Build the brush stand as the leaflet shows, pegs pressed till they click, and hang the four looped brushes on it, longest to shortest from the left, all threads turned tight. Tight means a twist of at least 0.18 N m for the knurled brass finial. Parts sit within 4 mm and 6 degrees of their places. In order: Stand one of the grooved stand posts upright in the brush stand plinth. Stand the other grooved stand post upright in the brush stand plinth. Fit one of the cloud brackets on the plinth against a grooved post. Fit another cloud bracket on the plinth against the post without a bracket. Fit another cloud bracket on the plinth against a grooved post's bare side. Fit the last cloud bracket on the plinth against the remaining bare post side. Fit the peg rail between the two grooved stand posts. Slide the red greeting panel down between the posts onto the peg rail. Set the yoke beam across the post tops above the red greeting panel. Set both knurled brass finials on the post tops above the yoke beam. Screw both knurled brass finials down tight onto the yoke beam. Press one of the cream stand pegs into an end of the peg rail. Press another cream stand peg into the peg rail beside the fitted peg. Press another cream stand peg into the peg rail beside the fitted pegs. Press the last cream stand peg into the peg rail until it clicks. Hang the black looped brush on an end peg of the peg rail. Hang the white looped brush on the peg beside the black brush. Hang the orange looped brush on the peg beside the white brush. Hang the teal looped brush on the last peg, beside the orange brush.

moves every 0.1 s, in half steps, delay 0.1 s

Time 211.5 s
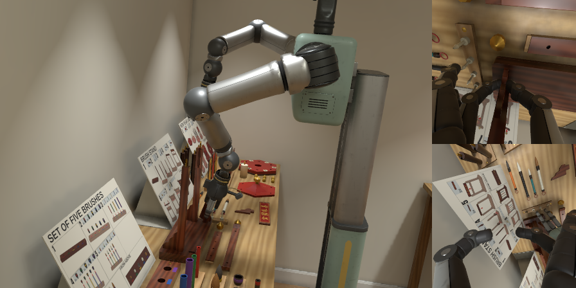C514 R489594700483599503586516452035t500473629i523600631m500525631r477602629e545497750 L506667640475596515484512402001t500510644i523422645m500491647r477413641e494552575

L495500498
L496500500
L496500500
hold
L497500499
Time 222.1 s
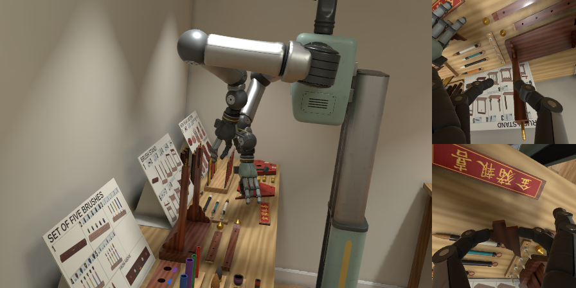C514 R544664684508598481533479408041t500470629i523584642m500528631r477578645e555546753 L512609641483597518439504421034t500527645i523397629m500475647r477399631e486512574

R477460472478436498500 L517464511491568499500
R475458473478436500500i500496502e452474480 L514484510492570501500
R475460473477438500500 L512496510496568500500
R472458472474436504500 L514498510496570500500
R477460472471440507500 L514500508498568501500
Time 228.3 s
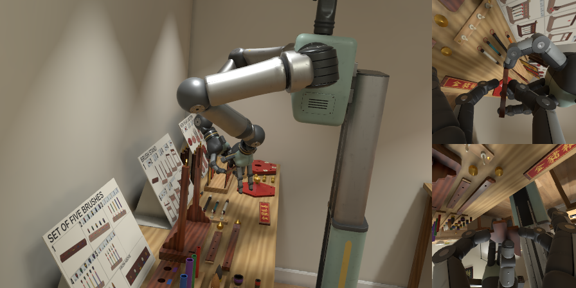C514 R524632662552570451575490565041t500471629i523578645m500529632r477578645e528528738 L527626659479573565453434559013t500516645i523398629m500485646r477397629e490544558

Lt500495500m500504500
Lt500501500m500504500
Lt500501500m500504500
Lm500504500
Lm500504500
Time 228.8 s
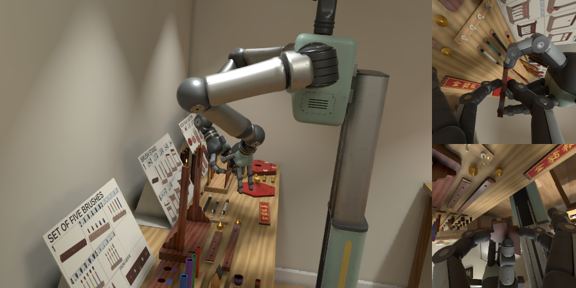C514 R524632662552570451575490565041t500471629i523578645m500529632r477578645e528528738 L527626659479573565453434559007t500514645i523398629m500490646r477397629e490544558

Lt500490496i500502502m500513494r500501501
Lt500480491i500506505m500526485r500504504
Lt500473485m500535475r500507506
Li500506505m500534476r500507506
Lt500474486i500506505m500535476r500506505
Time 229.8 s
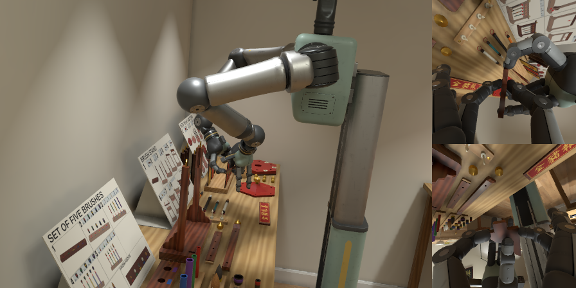C514 R524632662552570451575490565041t500471629i523578645m500529632r477578645e528528738 L527626659479573565453434559001t500511644i523412640m500492646r477411640e490544558

Li500507504r500506503
hold
Li500502501r500505503
Li500501500r500505502
hold
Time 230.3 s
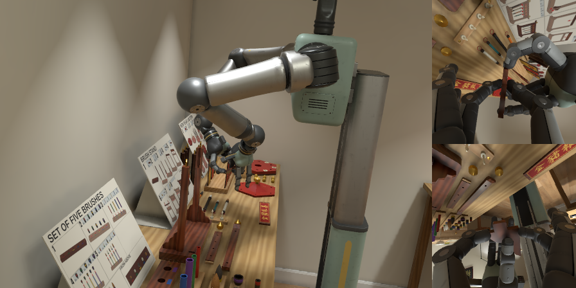C514 R524632662552570451575490565041t500471629i523578645m500529632r477578645e528528738 L527626659479573565453434559001t500511644i523419644m500492646r477418643e490544558

hold
Rt500504498m500493498 Li500502501r500501500
Rt500499500m500499500
Rm500501500
Rt500499500
Rt500499500m500501500
Rt500499500
Rt500495503i500502499m500505502r500502499
Rt500490508i500512494m500508506r500512494
Rt500491508i500517491m500507506r500517491
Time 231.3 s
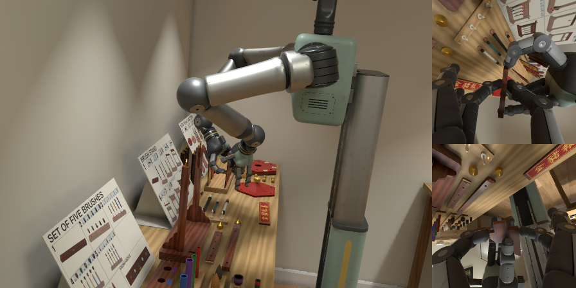C514 R524632662552570451575490565046t500468629i523578645m500532633r477578645e528528738 L527626659479573565453434559001t500511644i523421645m500492646r477422645e490544558

Rt500495505i500516490
Rt500499502i500513491r500512491
Ri500508493m500499501
Ri500507494m500499500
Rr500503497
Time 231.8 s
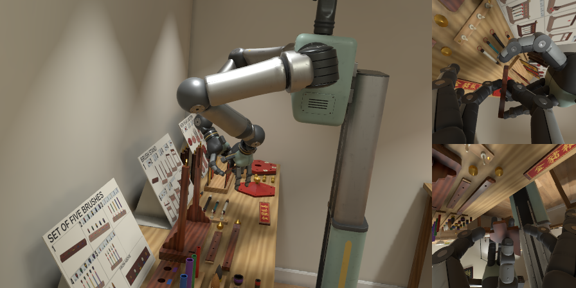C514 R524632662552570451575490565061t500460637i523599632m500539639r477596635e528528738 L527626659479573565453434559001t500511644i523421645m500492646r477422645e490544558

R497492503i500502498r500504497
R489480511
R478466521
R469452531i500503498r500504496e499460503
R469452531i500505496r500504496 L499502487501494497500
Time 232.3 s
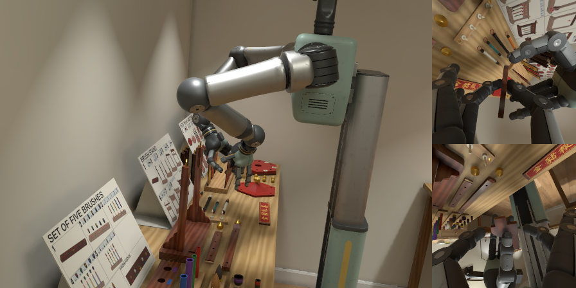C514 R521628665552570451575490565060t500461637i523598634m500538639r477598633e528525739 L527626659479573565452434559001t500511644i523421645m500492646r477422645e490544558

R473460525i500504496 L495510470502480489500
R484474515i500503497 L490518450503464480500e521538437
Ri500502498 L485524433503450475500e534554410
Ri500504496 L482530419504442471500
Ri500504496 L482530419505442468500
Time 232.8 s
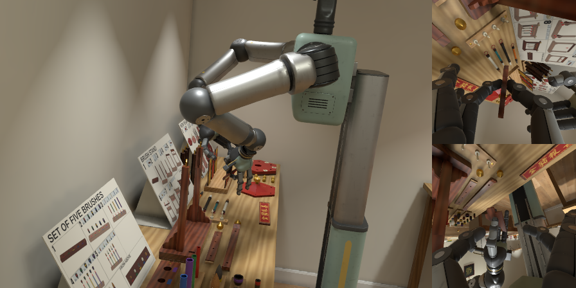C514 R515619671551570451575490565060t500461637i523599632m500538639r477598633e529518740 L525630649473575560431441543001t500511644i523421645m500492646r477422645e494551546

L483532421503442469500
L480532420503440469500
R502498499 L481530422506440470500
L483530421506440472500e541506433
L482532419507438474500e541502439
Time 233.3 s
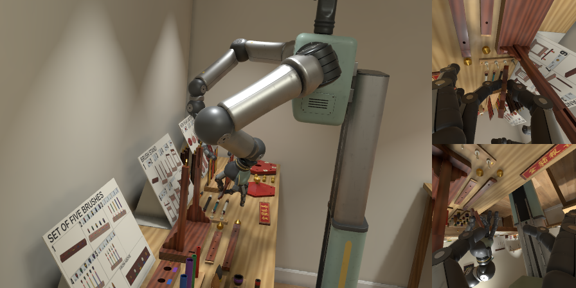C514 R515619671552570451575490565060t500461637i523599632m500538639r477598633e529518740 L519639628467582546406466494001t500511644i523421645m500492646r477422645e506557524

L480532420509438478500e545502443
L483532421508438482500e544502447
L483532421509436484500e544502451
L483530421510436486500e542500458
L483532421510434488500e541500461
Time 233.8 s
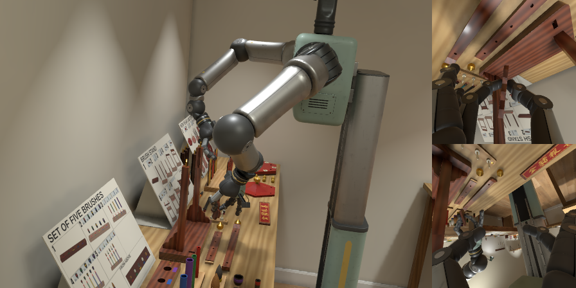C514 R515619671552570451575490565060t500461637i523599632m500538639r477598633e529518740 L514648606461587532422487439001t500511644i523421645m500492646r477422645e518558509

L481532422510434488500e538498464
L482530424510436488500e535494468
L484528429510442488500e530492472
L488522445508454488500
L494512466504470494500
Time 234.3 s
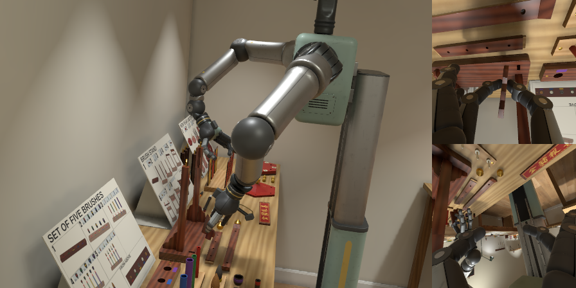C514 R515619670552570451575490565060t500461637i523599632m500538639r477598633e528518740 L508656585458589516469502405001t500511644i523421645m500492646r477422645e528557499

L497506482501486497500
L501500497
L501498502500500500500
L503498501
hold
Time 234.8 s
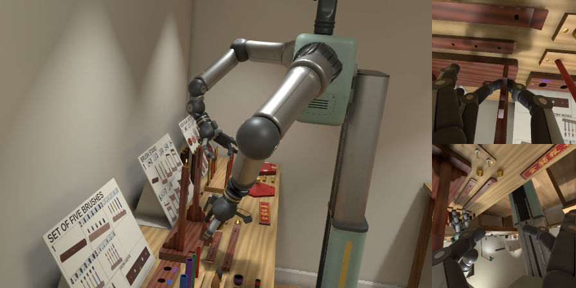C514 R515619671552570451575490565060t500461637i523599632m500538639r477598633e528518740 L507658580459590512483505402001t500511644i523421645m500492646r477422645e530556498

hold
R503500501
hold
hold
R503498501
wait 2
L494502502
L486506503
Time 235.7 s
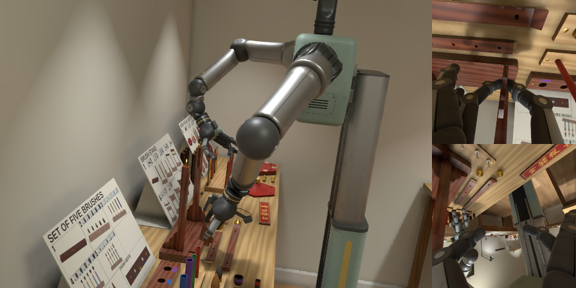C514 R515619671552570451575490565060t500461637i523599632m500538639r477598633e529518740 L507658580459590512482505402001t500511644i523421645m500492646r477422645e530556498

L477510502502498499500
L471512502
L467512504502500499500
L469512503502500499500
L475510503
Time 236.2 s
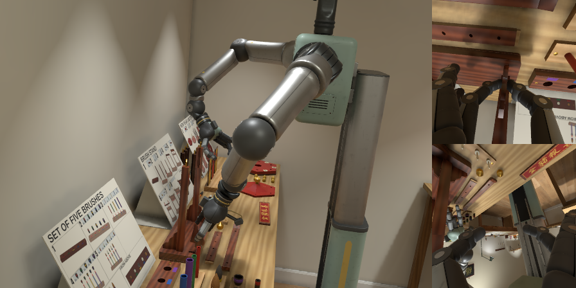C514 R515619671552570451575490565060t500461637i523599632m500538639r477598633e529518740 L499662581460591513483507402001t500511644i523421645m500492646r477422645e528557499

L484508502503500501500
L492504501
L499500498
Lt500476487i500501500m500536475
hold
hold
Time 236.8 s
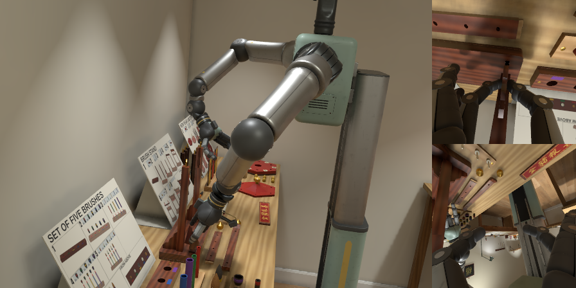C514 R515619671552570451575490565060t500461637i523599632m500538639r477598633e529518740 L496663581459590514483508402001t500511644i523422645m500492646r477422645e527558500

hold
L503498501
L503500503
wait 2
L502498499
hold
L499498498
L495500498500498500500
L494502496
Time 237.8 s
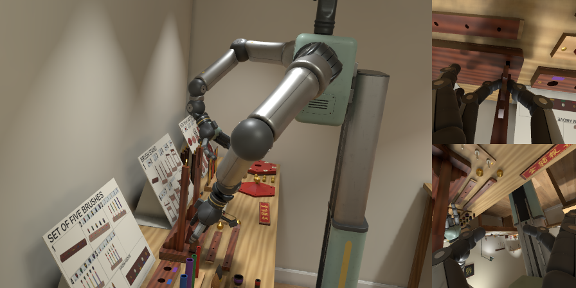C514 R515619671552570451575490565060t500461637i523599632m500538639r477598633e529518740 L496663581459590514483508402001t500511644i523422645m500492646r477422645e527558501

L497502497
L499500496
L499500498
hold
L502502499
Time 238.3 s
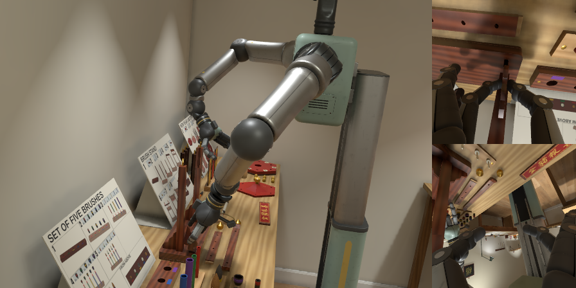C514 R515619671552570451575490565060t500461637i523599632m500538639r477598633e529518740 L494664581459590514484508402001t500511644i523422645m500492646r477422645e527558501

hold
hold
L501500502
L501502504
hold
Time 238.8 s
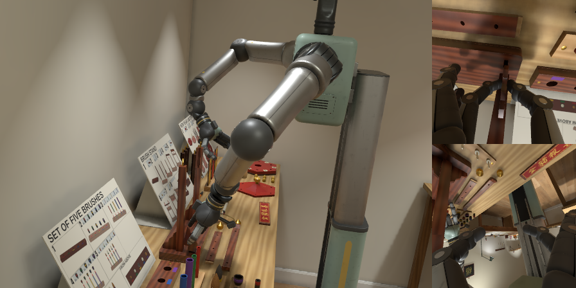C514 R515619671552570451575490565060t500461637i523599632m500538639r477598633e529518740 L494664581459590514484508402001t500511644i523422645m500493646r477422645e527558501

L501500504
hold
L502500506
L501500504
L502502499
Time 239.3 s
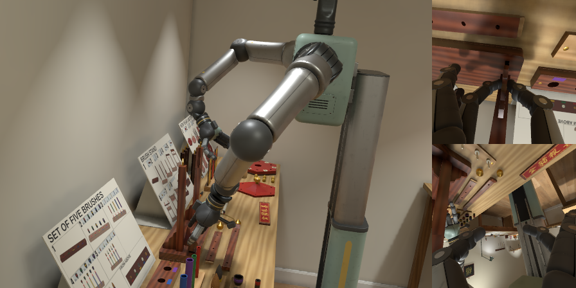C514 R515619671552570451575490565060t500461637i523599632m500538639r477598633e529518740 L495665581459590514484508402001t500511644i523422645m500493646r477422645e526559501

hold
L501500497
L502500495
L502502495
L505502496
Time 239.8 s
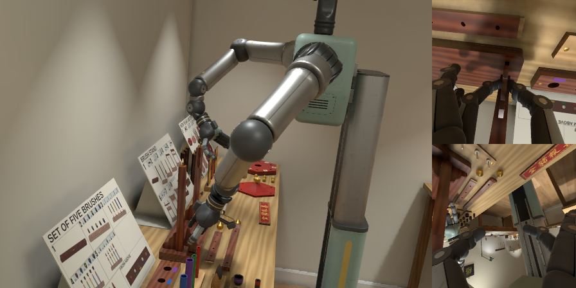C514 R515619671552570451575490565060t500461637i523599632m500538639r477598633e529518740 L495665581459590514484508402001t500511644i523422645m500492646r477422645e527559501

L506500500
L507500502
L508500503
L510500503
L510500503
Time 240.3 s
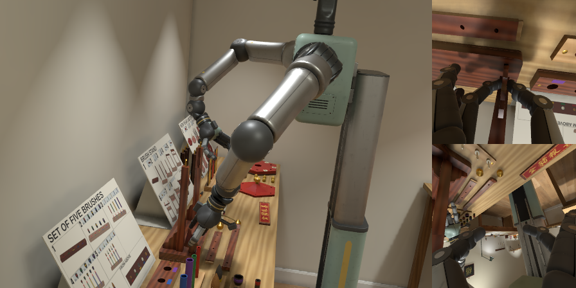C514 R515619671552570451575490565060t500461637i523599632m500538639r477598633e529518740 L495666581459590514484508402001t500511644i523422645m500492646r477422645e527559501

L507502502
L506502498
hold
L503502497499500498500
L499502498
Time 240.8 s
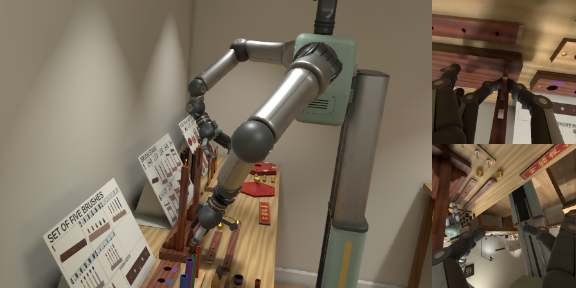C514 R515619671552570451575490565060t500461637i523599632m500538639r477598633e529518740 L496666581459590514484508402001t500511644i523422645m500492646r477422645e527559501

L497502499
L498502501
L496500501
L496498501
L496500501
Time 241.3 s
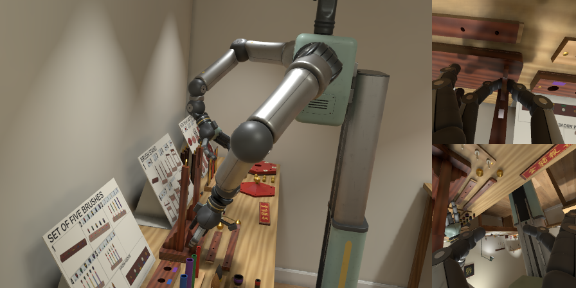C514 R515619671552570451575490565060t500461637i523599632m500538639r477598633e529518740 L496666581460591514484508402001t500511644i523422645m500492646r477422645e527560502

L497502499
hold
hold
hold
L501502502
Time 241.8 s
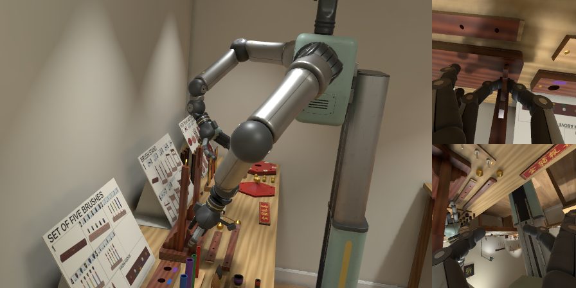C514 R515619671552570451575490565060t500461637i523599632m500538639r477598633e529518740 L495666581460591514484508402001t500511644i523422645m500492646r477422645e527560502

L501502504499502503500
hold
L504500500
L506502498
L507502497
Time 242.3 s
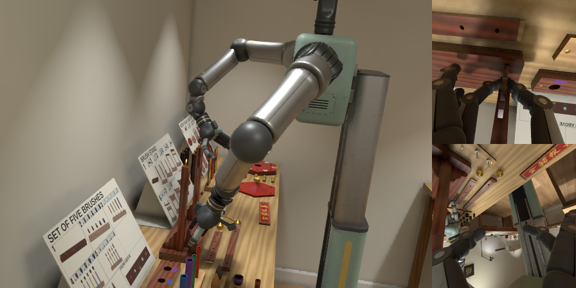C514 R515619671552570451575490565060t500461637i523599632m500538639r477598633e529518740 L495666581459590514483507402001t500511644i523422645m500493646r477422645e527560502

L509500496
L509498495
L507500497
L508502499
L506502500
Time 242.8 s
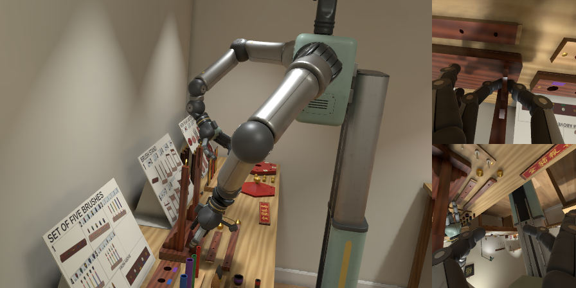C514 R515619671552570451575490565060t500461637i523599632m500538639r477598633e529518740 L496667581459590514483507402001t500511644i523422645m500492646r477422645e527560501

L503502503
L499502503
L496500501
L496500500
L496500500
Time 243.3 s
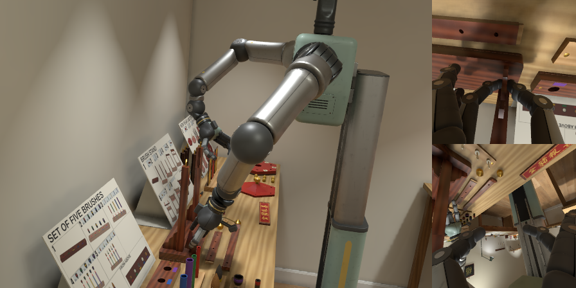C514 R515619671552570451575490565060t500461637i523599632m500538639r477598633e529518740 L496667581459590514483507402001t500511644i523422645m500493646r477422645e527560502

L496500500
L496500501
L496500501
hold
hold
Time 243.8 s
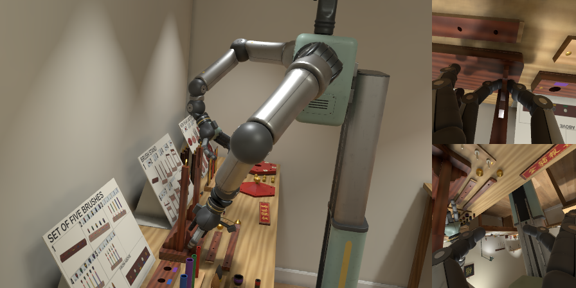C514 R515619671552570451575490565060t500461637i523599632m500538639r477598633e529518740 L495668581459590514483507402001t500511644i523422645m500492646r477422645e527561502

hold
L500502500
L500506500
L502508499
L502508499
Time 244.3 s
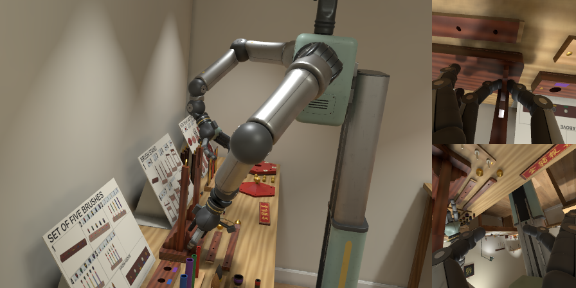C514 R515619671552570451575490565060t500461637i523599632m500538639r477598633e529518740 L495669581459590514483507402001t500511644i523422645m500492646r477422645e527561503

L500506500
hold
hold
hold
Lt500487494m500520489
Lt500501500m500501500
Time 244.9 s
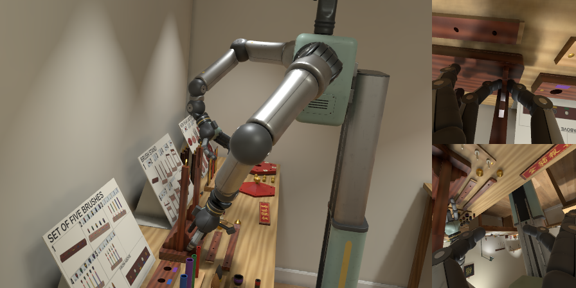C514 R515619671552570451575490565060t500461637i523599632m500538639r477598633e529518740 L495670581459590514483507402001t500511644i523422645m500492646r477422645e527561503

Lm500499500
Lt500501500
hold
Lt500501500i500498499m500500499r500498499
Lt500505500i500497499m500495500r500497499
Lt500508500i500487493m500491500r500486493
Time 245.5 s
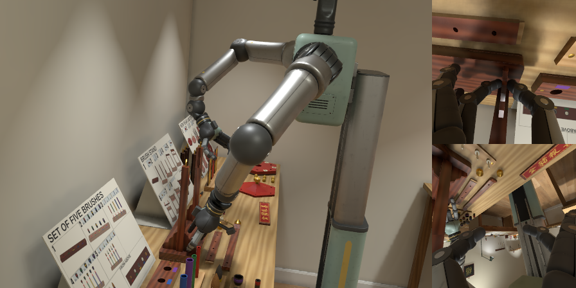C514 R515619671552570451575490565060t500461637i523599632m500538639r477598633e529518740 L494670581459590514483507402007t500514644i523422645m500490646r477422644e527562503

Lt500508500i500484491r500483491
Lt500504500i500482488m500495500r500484490
Lt500501500i500487491r500489492
Li500491493
L503490501i500495496r500493494
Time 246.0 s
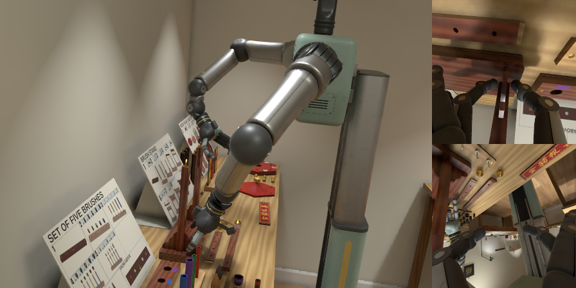C514 R515619671552570451575490565060t500461637i523599632m500538639r477598633e529518740 L495670581459590514483507402021t500521644i523401632m500482646r477404635e527562503

L504476500i500498498
L504460499r500496496
L506446498r500498498
L517442500t500498501m500502501
L530446501499500498500t500496501m500504501
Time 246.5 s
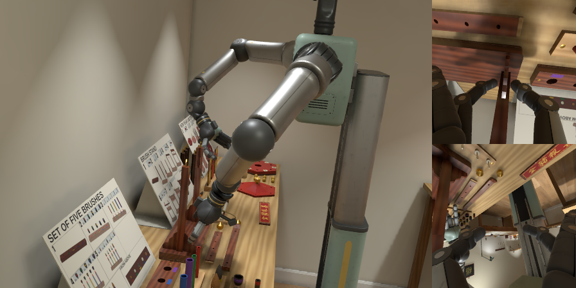C514 R515619671552570451575490565060t500461637i523599632m500538639r477598633e529518740 L495660581459590514483508402021t500520644i523400632m500482646r477398630e528558500

L544462515496500491500t500496500e488494507
L548482537493500481500t500495500m500505500e454516543
L548492553493500477500t500494500m500506500e427524579
L551496560489500472500m500506500e415530603
L556496564488500468500t500495500m500506500e421534626
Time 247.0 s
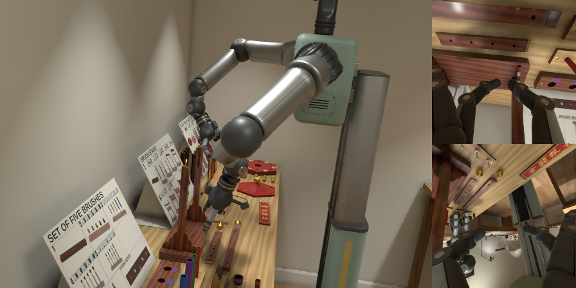C514 R515619671552570451575490565060t500461637i523599632m500538639r477598633e529518740 L508654589472595511484506402009t500514645i523400632m500488647r477398629e521558506

L559496565485498467500t500494500m500506500e427526630
L559500565485498467500t500494500m500506500e430506631
L547522551488500475500t500495500e449498603
L530546527492500486500t500494497i500498498m500510495r500501501e482508560
L516552513497500493500t500490495i500502502m500515492r500506505
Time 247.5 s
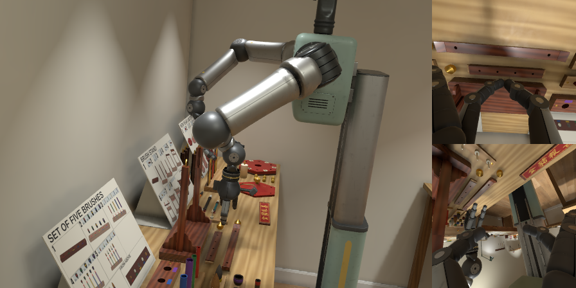C514 R515619671552570451575490565060t500461637i523599632m500538639r477598633e529518740 L521657605497600500485500401000t500509646i523400632m500494648r477398629e503563536

L505540502t500496498i500505504m500506497
L501522497i500504503m500506498r500506505
Li500502501r500506505
L502500499i500501501m500506497r500506504
Li500502502m500506497r500503502
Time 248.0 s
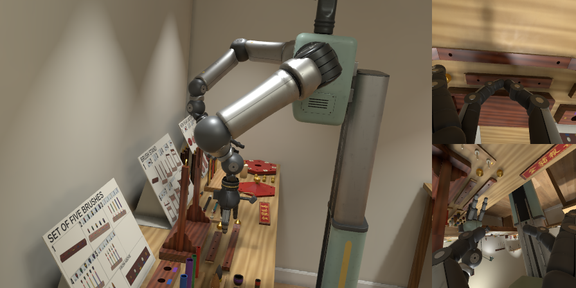C514 R515619671552570451575490565060t500461637i523599632m500538639r477598633e529518740 L522664606499600500485500401000t500508645i523405636m500494647r477405635e504566539

L504502499t500497498i500503502r500501500
L506514498499500498500i500500499r500501501
L509530495i500498498
L507540497i500501501m500505498r500502501
L504542499t500497499i500503502r500501500
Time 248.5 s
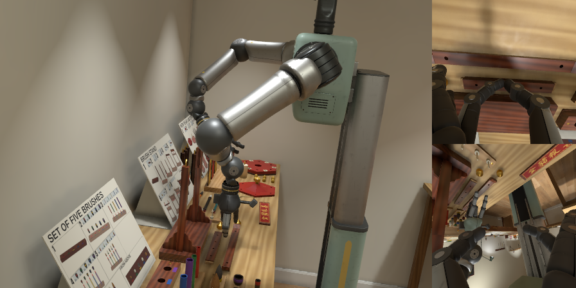C514 R515619671552570451575490565060t500461637i523599632m500538639r477598633e529518740 L523669605500600499485499401000t500508645i523406636m500495647r477408638e505568539

L502540499
L504540499i500501501
L504526499t500497499i500501500
hold
Li500500499
